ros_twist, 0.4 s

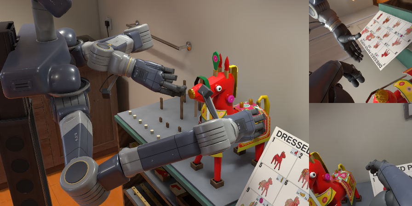R 504 -378 336, 5 84 -55, 99 4 15, 96, tips 15 -32 110, 21 125 111, 4 126 113, -13 126 109, -29 121 89. L 397 -216 394, 88 30 -36, -29 95 7, 55, tips 15 -11 124, 24 -82 126, 6 -81 126, -10 -40 66, -21 -39 60. Base. Camera 134 -1200 832, 18 88 -44, 98 -21 -4

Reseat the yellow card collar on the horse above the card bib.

right_twist: {linear: {x: 0.004, y: 0.040, z: -0.030}, angular: {x: -0.54, y: -0.27, z: -0.21}}
right_gripper: {position: 0.096}
right_thumb: {thumb_x: 0.000, thumb_y: 0.005, thumb_z: 0.003}
right_index: {index_x: 0.000, index_y: -0.008, index_z: 0.006}
right_middle: {middle_x: 0.000, middle_y: -0.004, middle_z: 0.007}
right_ring: {ring_x: 0.000, ring_y: -0.008, ring_z: 0.006}
right_little: {little_x: 0.000, little_y: -0.001, little_z: 0.004}
left_twist: {linear: {x: -0.001, y: 0.060, z: -0.004}, angular: {x: -0.38, y: 0.48, z: 0.19}}
left_gripper: {position: 0.025}
left_thumb: {thumb_x: 0.000, thumb_y: -0.029, thumb_z: 0.000}
left_index: {index_x: 0.000, index_y: 0.042, index_z: 0.000}
left_middle: {middle_x: 0.000, middle_y: 0.044, middle_z: 0.000}
left_ring: {ring_x: 0.000, ring_y: 0.000, ring_z: 0.000}
left_little: {little_x: 0.000, little_y: 0.000, little_z: 0.000}
cmd_vel: {linear: {x: 0.000, y: 0.000}, angular: {z: 0.000}}
